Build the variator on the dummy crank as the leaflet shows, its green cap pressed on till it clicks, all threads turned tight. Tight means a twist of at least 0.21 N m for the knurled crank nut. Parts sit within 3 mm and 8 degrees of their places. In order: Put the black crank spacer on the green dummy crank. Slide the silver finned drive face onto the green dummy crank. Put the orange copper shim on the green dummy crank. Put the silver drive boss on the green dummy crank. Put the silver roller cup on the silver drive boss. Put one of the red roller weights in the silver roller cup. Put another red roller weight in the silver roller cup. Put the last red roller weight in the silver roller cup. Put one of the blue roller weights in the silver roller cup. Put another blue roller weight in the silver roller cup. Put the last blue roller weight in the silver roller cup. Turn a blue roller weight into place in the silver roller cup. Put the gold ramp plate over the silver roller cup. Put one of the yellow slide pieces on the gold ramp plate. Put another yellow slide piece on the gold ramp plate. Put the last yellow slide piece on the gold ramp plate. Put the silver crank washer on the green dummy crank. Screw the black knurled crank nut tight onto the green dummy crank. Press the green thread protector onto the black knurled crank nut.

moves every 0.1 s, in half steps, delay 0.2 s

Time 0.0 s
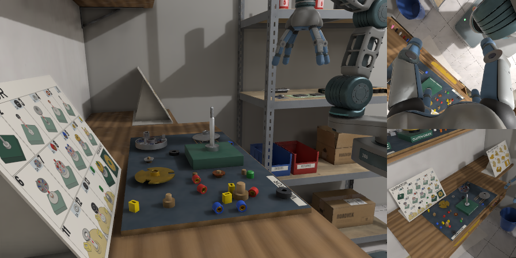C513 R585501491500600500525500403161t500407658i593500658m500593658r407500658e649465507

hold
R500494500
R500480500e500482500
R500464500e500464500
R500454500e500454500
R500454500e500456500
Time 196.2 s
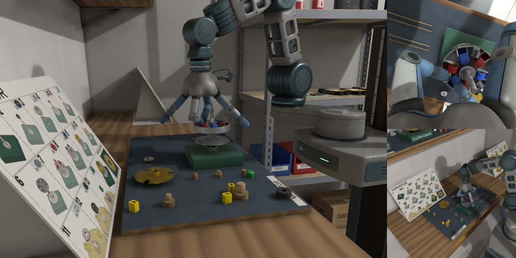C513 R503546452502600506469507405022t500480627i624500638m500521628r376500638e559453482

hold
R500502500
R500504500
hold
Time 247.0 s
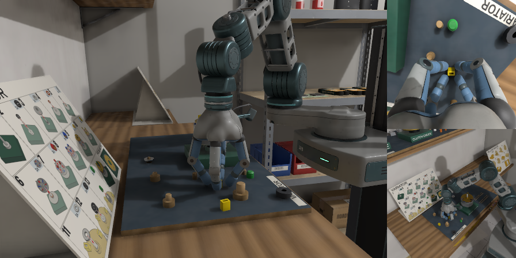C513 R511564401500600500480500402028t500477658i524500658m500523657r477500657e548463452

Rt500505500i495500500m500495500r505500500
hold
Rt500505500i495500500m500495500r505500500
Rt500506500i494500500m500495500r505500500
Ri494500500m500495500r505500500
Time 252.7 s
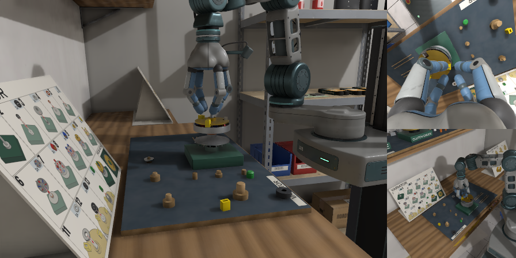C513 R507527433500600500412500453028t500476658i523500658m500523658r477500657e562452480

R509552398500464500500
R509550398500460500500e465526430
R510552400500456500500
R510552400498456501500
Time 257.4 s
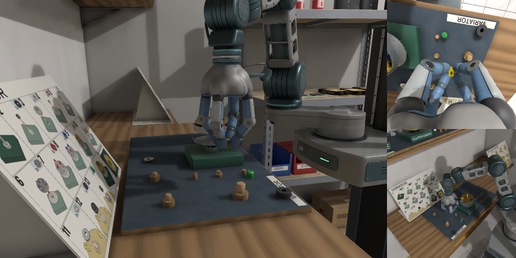C513 R515539405500600500456500410016t500482657i517500658m500517658r482500657e554456459

R511448600502508499500
R511460604502508499500
R511472609502508499500
R510488607502506499500
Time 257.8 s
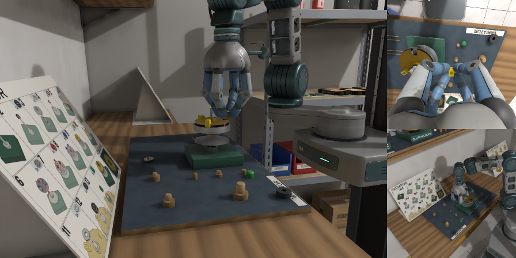C513 R517528425500600500451500413016t500482657i517500658m500517658r482500657e564451477

R509504596502504499500
R507520565502504499500
R503530533
R500526509
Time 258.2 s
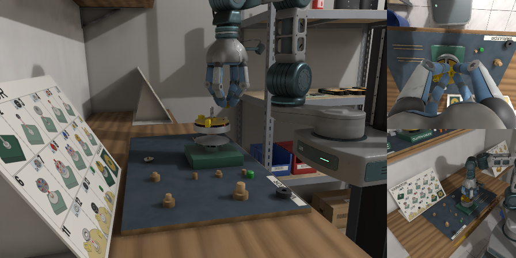C513 R520527447500600500447500415016t500482657i517500658m500517658r482500657e574450491

R501518502
R500508500
hold
hold
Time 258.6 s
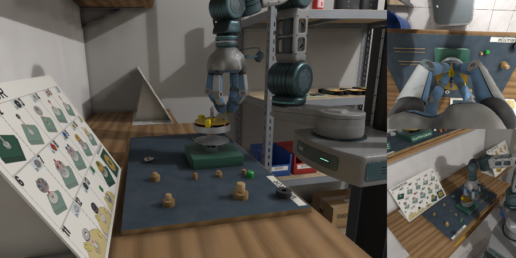C513 R520531449500600500447500415016t500482657i517500658m500517658r482500657e575450492

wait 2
R499504498
R499508498500498500500
R499510498
R500512500
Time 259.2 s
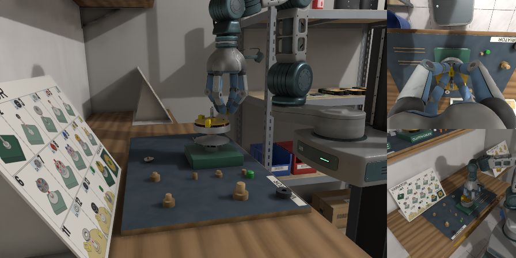C513 R520532449500600500447500415016t500482657i517500658m500517658r482500657e575450492

R500514500
R500514500
R502510499
hold
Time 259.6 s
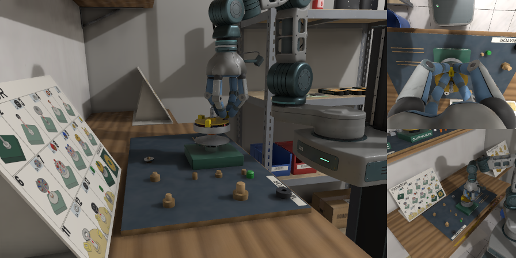C513 R520534449500600500447500415016t500482657i517500658m500517658r482500657e574450491

hold
hold
Rt500502500i496500499m500497499r503500499
Rt500501500i499500500m500501500r499500500
Rt500498500i502500500m500502500r498500500
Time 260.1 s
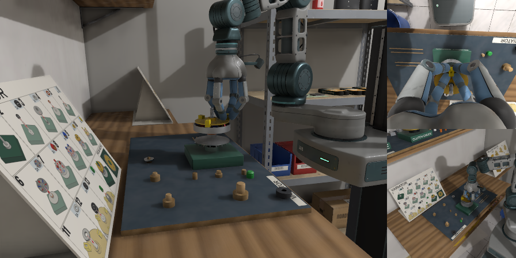C513 R520536449500600501447501415016t500482657i517500658m500517658r482500657e574450491

hold
hold
hold
Ri501500500m500501500r501500500
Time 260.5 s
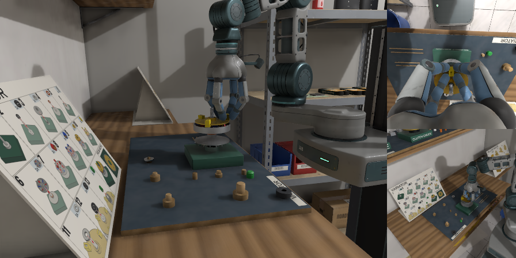C513 R520536449500600501447501415019t500480658i519500658m500519658r481500657e574450491

Rr501500500
Rr500500501
Rr499500500
hold
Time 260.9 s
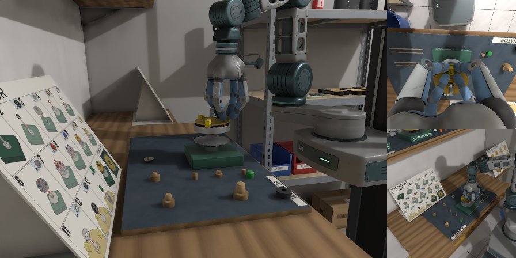C513 R520536449500600500447501415021t500480657i520500658m500520658r481500657e574450491

R500490500t500498500i502500500m500502500r498500500
R500476500
R490458499
R476440498500502500500
R447446496500508500500
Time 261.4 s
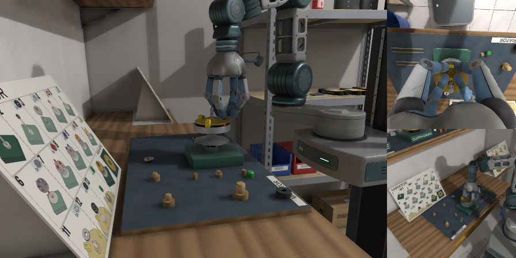C513 R520534449500600500447500415022t500479657i521500658m500520658r480500657e575450492

R414472491500516500500e438510464
R392498488502520499500
R386514489500524500500
R391532486501528502500
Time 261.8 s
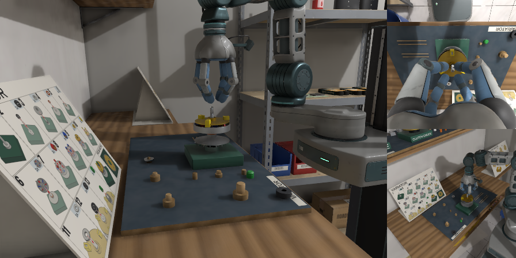C513 R509523448500600500442500418025t500478657i522500658m500521658r479500658e569451488

R402552489501530502500
R410570491499530503500
R420584493499528503500
R427588493499526503500
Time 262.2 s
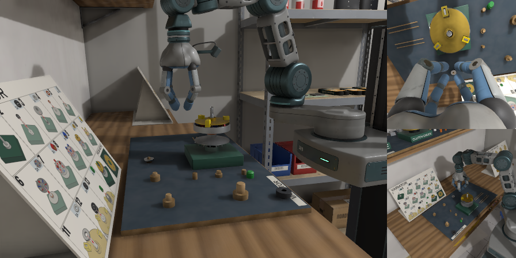C513 R486529445501600501428501431025t500478657i522500658m500522658r479500658e550456477

R433586492499522503500
R444576495499518503500
R460562495499512503500e462536489
R476542498
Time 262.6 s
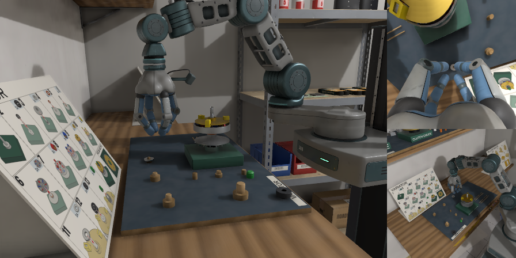C513 R472544444501600500417501444025t500478657i522500658m500522658r479500658e535464471

R491526500
R497514499
hold
R500502500500502500500
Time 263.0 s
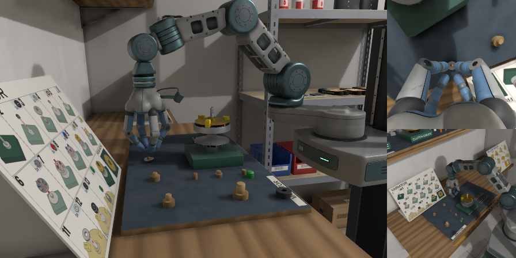C513 R465556443500600500413500450025t500478657i522500658m500522658r479500658e528470469

hold
R500500500
hold
hold
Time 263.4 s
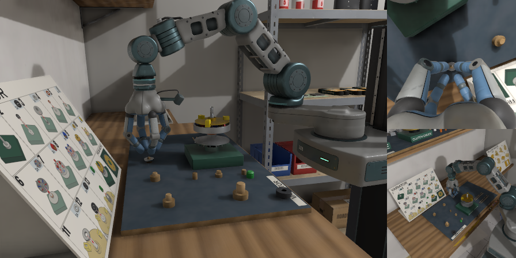C513 R465557443500600500413500451025t500478657i522500658m500522658r479500658e528470469

R500512500
R500526500
R500530500
R500524500
hold
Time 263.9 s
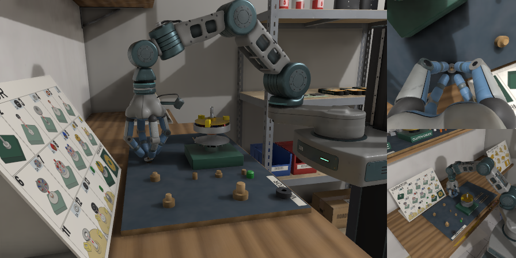C513 R465561443500600500413500451025t500478657i522500658m500522658r479500658e528471469

R500504500
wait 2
Rt500505500i494500500m500494500r505500500
hold
Rt500505500i494500500m500494500r505500500
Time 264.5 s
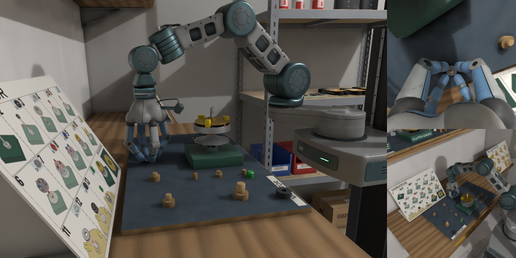C513 R465563443500600500413500451025t500478657i522500658m500522658r479500658e527472469

Rt500501499i498500499m500498499r501500499
Rt500505497i491500495m500491495r508500495
hold
Rt500505498i491500496m500491496r508500497
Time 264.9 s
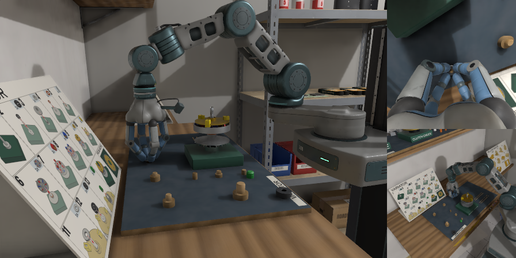C513 R465563443500600500413500451015t500483658i517500658m500517658r483500658e527472469

Rt500504499i493500497m500494497r507500498
Ri492500497m500492497r508500497
Rt500505498i491500496m500491496r509500496
Rt500506497i490500495m500490495r510500495
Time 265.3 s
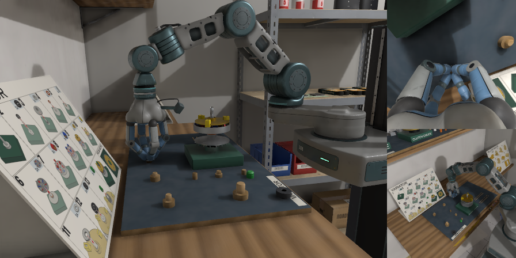C513 R465563443500600500413500451008t500486656i513500656m500512656r486500656e527472469

R500500500t500507497i488500494m500489494r512500494
R501484502t500508496i487500493m500488493r513500493
R505462502i486500492m500487492r514500492
R527436503t500509495i485500491m500485491r515500491
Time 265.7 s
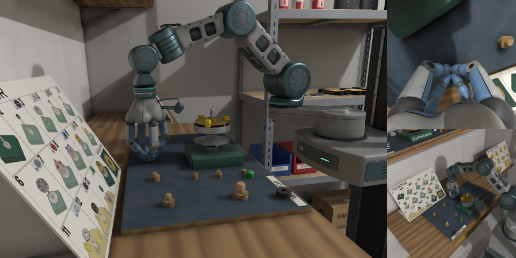C513 R465563443500600500413500451007t500486656i513500656m500512656r487500656e527472469

R552418503
R572410505t500511494i483500490m500483490r517500490
R583408508i482500489m500482489r518500489
R587410508t500512493i481500488m500481488r519500488
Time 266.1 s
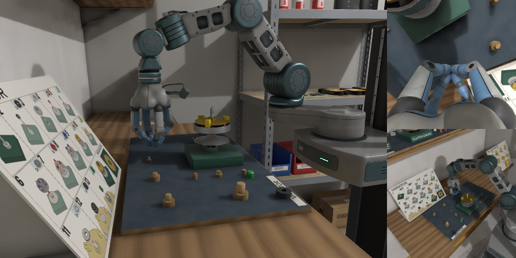C513 R470551443500600500413500451007t500486656i513500656m500512656r487500656e534465471

R590412509i479500487m500480487r520500487
R597424509t500514492i478500486m500479486r522500486
R599440508
R587468508t500515491i476500485m500477485r524500485
